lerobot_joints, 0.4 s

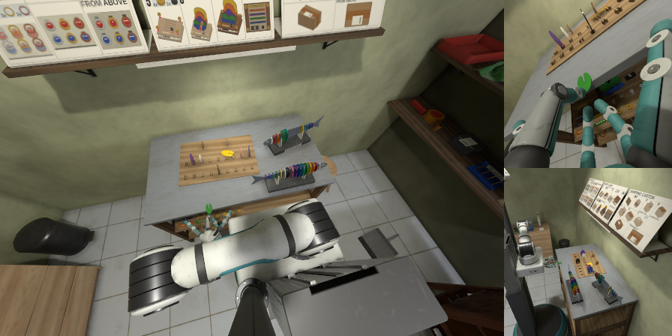R joints -94 72 116 -88 69 8, 271 331 9, 94 0 -34, -34 0 -94, 22, tips 0 -19 147, 113 -37 129, 11 15 147, -11 16 147, -111 -36 131. Torso joints 766. Base. Head -14 59. Camera 5 174 896, 50 -13 -86, -24 -97 0
{"j1.pos": -94.3, "j2.pos": 72.4, "j3.pos": 115.6, "j4.pos": -88.5, "j5.pos": 69.4, "j6.pos": 8.4, "grip.pos": 14, "thumb_x.pos": 0.0, "thumb_y.pos": -19.2, "thumb_z.pos": 146.8, "index_x.pos": 112.7, "index_y.pos": -36.7, "index_z.pos": 129.2, "middle_x.pos": 11.2, "middle_y.pos": 14.9, "middle_z.pos": 146.7, "ring_x.pos": -11.1, "ring_y.pos": 15.6, "ring_z.pos": 146.8, "little_x.pos": -111.0, "little_y.pos": -36.1, "little_z.pos": 130.9, "t1.pos": 766.3, "forward.pos": 0.0, "left.pos": 0.0, "turn_left.pos": 0.0, "pan.pos": -13.9, "tilt.pos": 59.2}

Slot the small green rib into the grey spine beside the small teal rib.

{"j1.pos": -94.1, "j2.pos": 72.5, "j3.pos": 115.6, "j4.pos": -88.8, "j5.pos": 69.3, "j6.pos": 8.4, "grip.pos": 14, "thumb_x.pos": 0.0, "thumb_y.pos": -20.0, "thumb_z.pos": 146.4, "index_x.pos": 113.2, "index_y.pos": -36.7, "index_z.pos": 129.5, "middle_x.pos": 11.6, "middle_y.pos": 15.1, "middle_z.pos": 146.6, "ring_x.pos": -10.9, "ring_y.pos": 15.7, "ring_z.pos": 146.4, "little_x.pos": -113.5, "little_y.pos": -37.0, "little_z.pos": 128.3, "t1.pos": 766.3, "forward.pos": 0.0, "left.pos": 0.2, "turn_left.pos": 0.0, "pan.pos": -13.9, "tilt.pos": 59.1}
